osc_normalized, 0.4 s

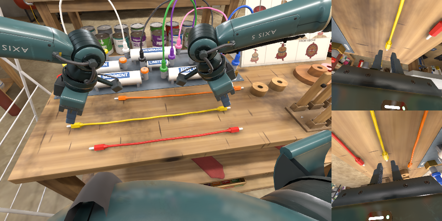R 367 -314 51, -9 -49 -87, 98 -19 1, 24. L 457 121 52, 11 49 -87, -98 21 0, 24. Base. Head -20 48. Camera 103 -27 383, 63 -23 -74, -34 -94 0

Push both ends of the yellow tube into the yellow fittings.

[-0.004, 0.000, -0.194, -0.001, 0.003, -0.021, 0.57, -0.012, 0.004, -0.202, 0.012, -0.004, 0.027, 0.57, 0.000, 0.000, 0.000, 0.000, 0.000]
